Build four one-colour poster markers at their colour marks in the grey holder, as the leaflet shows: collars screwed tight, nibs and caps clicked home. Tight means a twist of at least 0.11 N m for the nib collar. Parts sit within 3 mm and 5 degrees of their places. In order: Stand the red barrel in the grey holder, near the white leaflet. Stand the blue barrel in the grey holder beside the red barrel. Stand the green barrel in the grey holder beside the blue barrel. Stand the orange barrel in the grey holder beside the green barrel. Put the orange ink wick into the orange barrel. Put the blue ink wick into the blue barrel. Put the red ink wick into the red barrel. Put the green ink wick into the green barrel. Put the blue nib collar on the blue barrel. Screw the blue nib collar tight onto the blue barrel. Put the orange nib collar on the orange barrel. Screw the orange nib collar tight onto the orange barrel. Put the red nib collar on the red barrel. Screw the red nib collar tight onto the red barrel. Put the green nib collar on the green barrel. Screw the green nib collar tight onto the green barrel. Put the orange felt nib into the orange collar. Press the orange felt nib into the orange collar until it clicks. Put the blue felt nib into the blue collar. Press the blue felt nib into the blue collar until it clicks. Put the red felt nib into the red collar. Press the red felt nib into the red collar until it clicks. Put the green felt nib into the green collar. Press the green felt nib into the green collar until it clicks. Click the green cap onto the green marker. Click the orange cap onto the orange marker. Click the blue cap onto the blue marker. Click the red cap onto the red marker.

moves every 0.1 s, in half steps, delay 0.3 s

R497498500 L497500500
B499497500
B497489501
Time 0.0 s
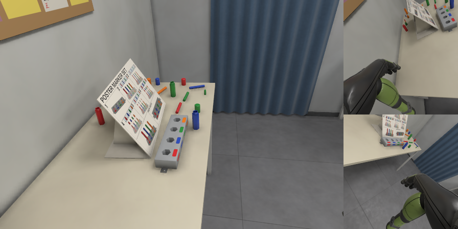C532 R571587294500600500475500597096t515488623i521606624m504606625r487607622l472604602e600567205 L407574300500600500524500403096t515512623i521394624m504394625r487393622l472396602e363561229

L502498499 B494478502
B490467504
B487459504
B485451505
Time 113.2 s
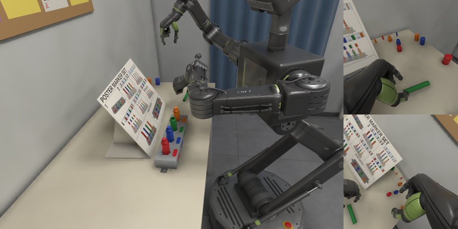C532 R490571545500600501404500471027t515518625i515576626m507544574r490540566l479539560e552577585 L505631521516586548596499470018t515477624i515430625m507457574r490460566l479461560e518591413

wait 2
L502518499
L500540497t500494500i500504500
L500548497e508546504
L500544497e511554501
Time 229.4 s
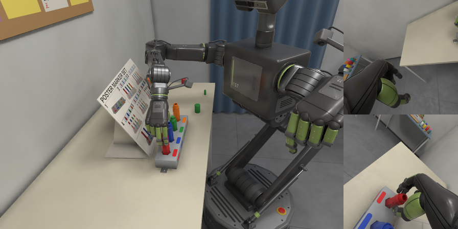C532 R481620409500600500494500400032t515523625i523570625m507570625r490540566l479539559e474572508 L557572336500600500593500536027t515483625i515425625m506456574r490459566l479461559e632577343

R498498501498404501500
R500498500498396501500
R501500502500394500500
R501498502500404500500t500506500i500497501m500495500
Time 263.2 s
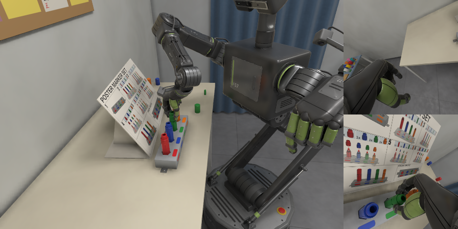C532 R489619444501600499444501583023t514527625i524565625m506564625r490543556l478542551e489542490 L557572336500600500593500536027t515483625i515425625m506456574r490459566l479461559e632577343

R500498503500426500500t501500500i500501500r500498505l501497504
R501500504500408500500r500497504l501498505e491486552
R501498504500398500500r500498503l500500503
R501498504500396500500r500499503l500500503
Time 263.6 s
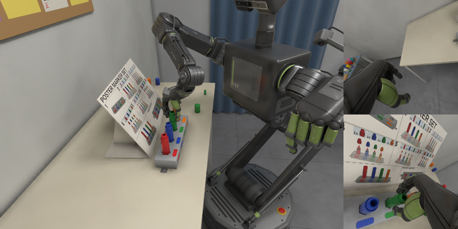C532 R489620443501600500430501571033t514522625i524571625m506570625r490542558l478541553e488542492 L557572336500600501593500536027t515483625i515425625m506456574r490459566l479461559e632577343

R501500504502396499500e482512593
R501500504502398499500r500500502
R500498503499398498500r500500502l501500501e487530610
R500500503499402498500r500501501
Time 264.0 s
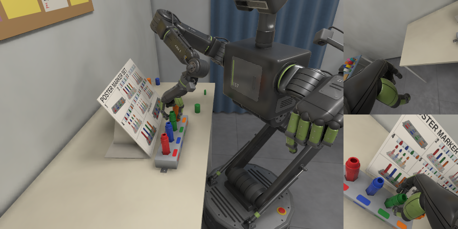C532 R489620444501600500400501505033t515523625i524570625m506571625r490539563l478540558e485541506 L557572336500600500593500536027t515483625i515425625m506456574r490459566l479461559e632577343

R498498504497408500500r500501501e500536591
R497500503499414498500e506524570
R497498503499420498500
R498498501499428498500
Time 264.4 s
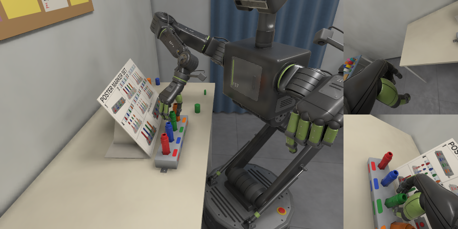C532 R489620444500600501425501434033t515523625i524570625m506571625r490539565l479539559e483547529 L557572337500600500593500536027t515483625i515425625m506456574r490459566l479461559e632577343

R497498500499432498500e490542522
R496498501499430498500
R497500503499428498500
R497498503498428501500
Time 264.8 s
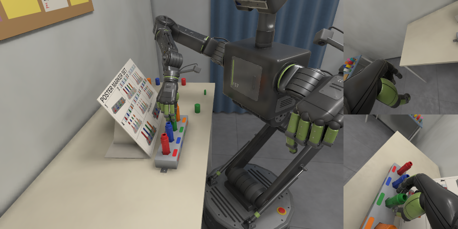C532 R489620444500600501477501403033t515523625i524570625m506571625r490540566l479539560e484552540 L557572336500600500593500536027t515483625i515425625m506456574r490459566l479461559e632577343

R498498501498420501500
R498500501500408500500
R498500501500402500500
R500498500500398500500e480522417
